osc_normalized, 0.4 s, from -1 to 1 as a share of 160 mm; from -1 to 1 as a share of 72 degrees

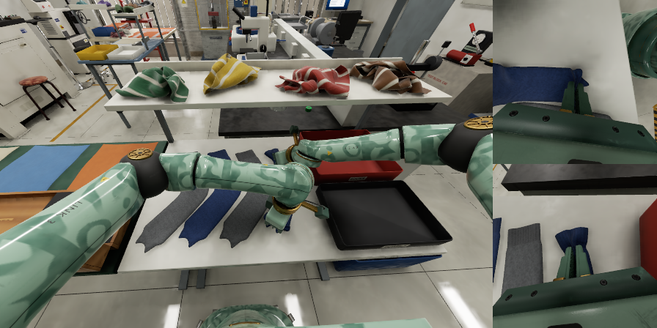R 645 -158 18, 65 24 -72, 34 -94 -1, 7. L 369 -111 16, 0 0 -100, -80 61 0, 4. Base. Head -3 48. Camera 173 -4 503, 67 -3 -74, -5 -100 0

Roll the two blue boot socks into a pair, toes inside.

[-0.021, 0.041, 0.180, 0.000, 0.000, 0.000, 0.86, 0.008, 0.033, 0.198, 0.000, 0.000, 0.000, 1.00, 0.000, 0.000, 0.000, 0.000, 0.000]
